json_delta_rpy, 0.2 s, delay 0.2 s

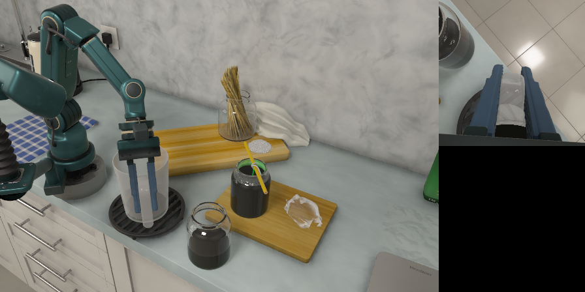R 173 -259 114, 0 -50 -87, -100 0 0, 22. Camera 189 -869 657, 18 81 -55, 98 -21 1

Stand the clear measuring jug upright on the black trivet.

{"arm": {"position": {"x": 0.0, "y": -0.2, "z": -0.5}, "rotation": {"roll": 0.1, "pitch": -0.3, "yaw": 0.1}, "grip": 0.40}}
